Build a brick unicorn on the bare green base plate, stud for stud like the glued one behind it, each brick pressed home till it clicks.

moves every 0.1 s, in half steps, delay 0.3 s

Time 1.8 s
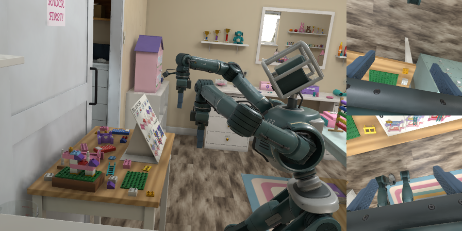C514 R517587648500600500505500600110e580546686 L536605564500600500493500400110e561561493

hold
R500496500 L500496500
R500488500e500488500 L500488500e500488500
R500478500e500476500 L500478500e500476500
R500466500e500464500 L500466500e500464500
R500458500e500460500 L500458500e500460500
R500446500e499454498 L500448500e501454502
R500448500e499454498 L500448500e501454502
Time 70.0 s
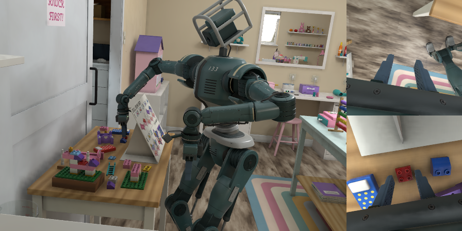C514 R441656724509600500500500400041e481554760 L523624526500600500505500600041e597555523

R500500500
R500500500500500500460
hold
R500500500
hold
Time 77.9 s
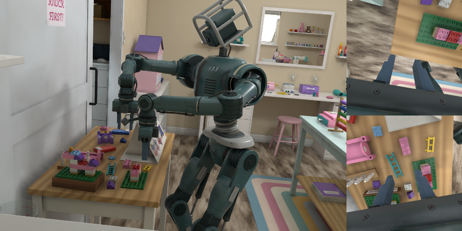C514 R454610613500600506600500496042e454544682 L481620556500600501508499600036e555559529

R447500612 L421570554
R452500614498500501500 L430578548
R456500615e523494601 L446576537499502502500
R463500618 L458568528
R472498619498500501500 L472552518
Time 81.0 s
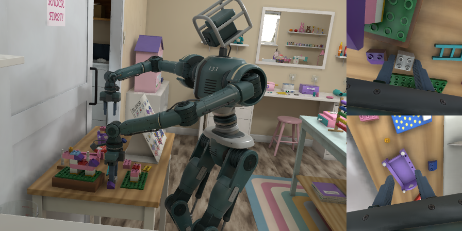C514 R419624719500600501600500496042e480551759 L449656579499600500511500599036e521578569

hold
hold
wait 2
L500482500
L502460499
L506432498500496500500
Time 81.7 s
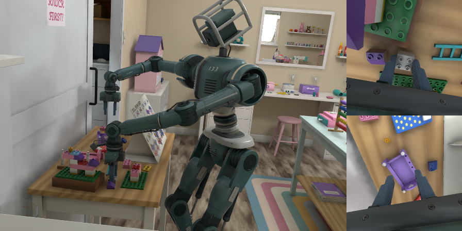C514 R419624719500600501600500496042e480551759 L449656579499600500511500599030e521578569

L515418502
L541418506502494499500
L570434508502492499500
L587468508
L584500511499496498500
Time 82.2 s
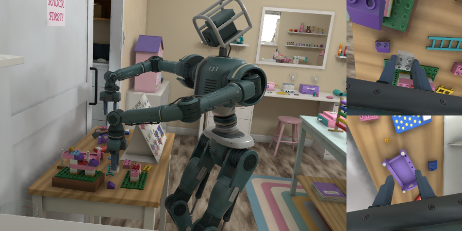C514 R419624719500600501600500496042e480551759 L451641579499600500509500600030e523572561

L564520508
L541522506
L519516503
hold
hold
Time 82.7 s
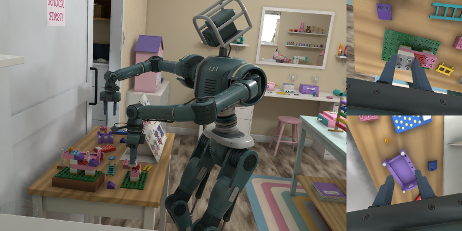C514 R419624719500600501600500496042e480551759 L470637581499600500505500600030e535569545

hold
L500510500
L499518498
L500520500
L500514500500498500500
L500510500
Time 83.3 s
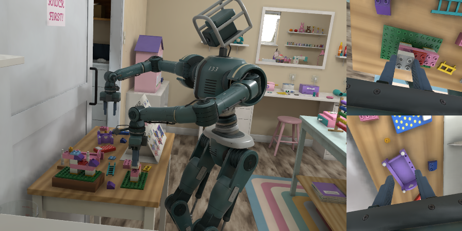C514 R419624719500600501600500496042e480551759 L472639581499600500505500600030e536570544

L500508500
L502510499
L502516499
L504520501501500498500
L504524501
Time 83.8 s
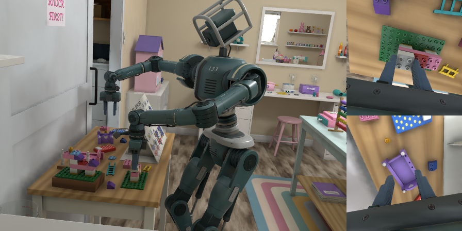C514 R419624719500600501600500496042e480551759 L472642581499600500504500600030e536572544

hold
hold
hold
L502510499
L500502500500500500500
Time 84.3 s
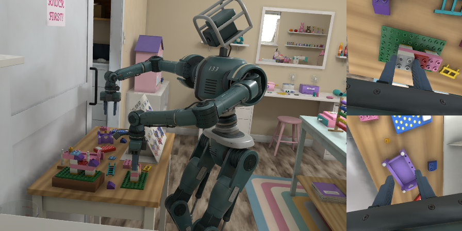C514 R419624719500600501600500496042e480551759 L472643581499600500504500600030e536572545

L500500500
hold
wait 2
L500500500500500500514
hold
hold
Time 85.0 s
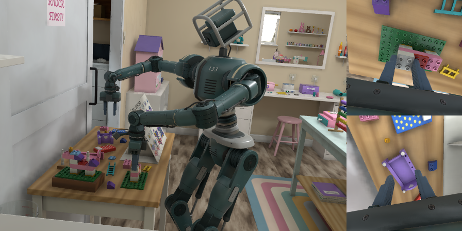C514 R419624719500600501600500496042e480551759 L472643581499600500504500600030e536572545

hold
L500496500
L500480500
L495464497
L474458482501496502500
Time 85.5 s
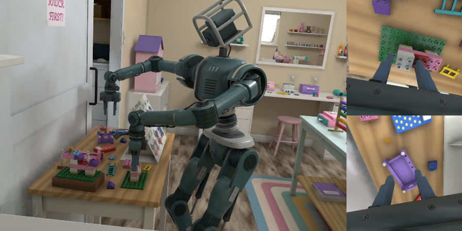C514 R419624719500600501600500496042e480551759 L472643581500600500504500600044e536572545

L451464464501492504500
L425486446502488506500
L414516436500488506497
L427544445500488506500
L450560462499490504500
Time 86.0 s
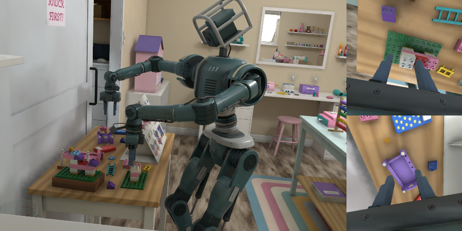C514 R419624719500600501600500496042e480551759 L467635577498600501501499600044e535568545

L471556477
L482542488499498502500
L492524494
hold
hold
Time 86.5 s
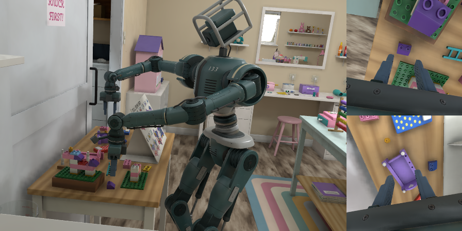C514 R419624719500600501600500496042e480551759 L451645566495600501492499600041e526572556

hold
L494514502
L490528503
L491540505
L494540502
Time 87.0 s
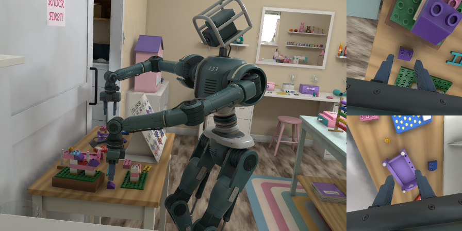C514 R419624719500600501600500496042e480551759 L450648565494600500492499600041e526574557

L496534501
L498524499
L498514501
hold
hold
